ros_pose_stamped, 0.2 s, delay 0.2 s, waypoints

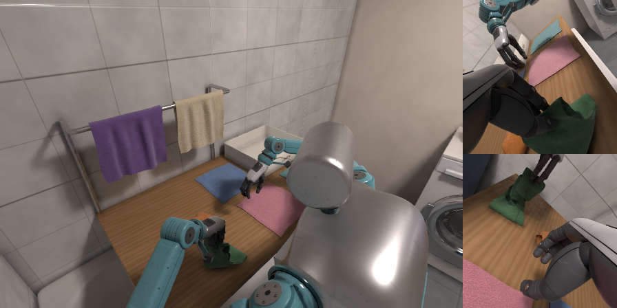R 458 -160 122, 2 9 -100, 21 97 9, 40, tips 15 19 124, 21 74 125, 4 74 125. L 395 114 129, 3 -18 -98, -15 97 -18, 5, tips 15 -32 125, 21 -52 126, 4 -52 126. Base. Camera 30 456 762, 57 -64 -51, -75 -66 -1
right_pose: {position: {x: 0.4576, y: -0.1597, z: 0.1219}, orientation: {x: 0.107, y: 0.993, z: 0.045, w: 0.006}}
right_gripper: {position: 0.0399}
right_thumb: {thumb_x: 0.0155, thumb_y: 0.0194, thumb_z: 0.1240}
right_index: {index_x: 0.0213, index_y: 0.0742, index_z: 0.1251}
right_middle: {middle_x: 0.0037, middle_y: 0.0743, middle_z: 0.1250}
left_pose: {position: {x: 0.3953, y: 0.1139, z: 0.1290}, orientation: {x: -0.078, y: 0.993, z: -0.090, w: 0.007}}
left_gripper: {position: 0.0051}
left_thumb: {thumb_x: 0.0154, thumb_y: -0.0321, thumb_z: 0.1251}
left_index: {index_x: 0.0213, index_y: -0.0520, index_z: 0.1260}
left_middle: {middle_x: 0.0036, middle_y: -0.0523, middle_z: 0.1258}
base: {forward: 0.0000, left: 0.0000, turn_left: 0.000}

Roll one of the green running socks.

right_pose: {position: {x: 0.4570, y: -0.1593, z: 0.1218}, orientation: {x: 0.100, y: 0.994, z: 0.047, w: 0.006}}
right_gripper: {position: 0.0393}
right_thumb: {thumb_x: 0.0155, thumb_y: 0.0193, thumb_z: 0.1239}
right_index: {index_x: 0.0213, index_y: 0.0739, index_z: 0.1254}
right_middle: {middle_x: 0.0037, middle_y: 0.0747, middle_z: 0.1255}
left_pose: {position: {x: 0.3937, y: 0.1288, z: 0.1321}, orientation: {x: -0.082, y: 0.992, z: -0.099, w: 0.011}}
left_gripper: {position: 0.0000}
left_thumb: {thumb_x: 0.0155, thumb_y: -0.0464, thumb_z: 0.1207}
left_index: {index_x: 0.0203, index_y: -0.0426, index_z: 0.1223}
left_middle: {middle_x: 0.0041, middle_y: -0.0475, middle_z: 0.1234}
base: {forward: 0.0003, left: 0.0003, turn_left: 0.000}
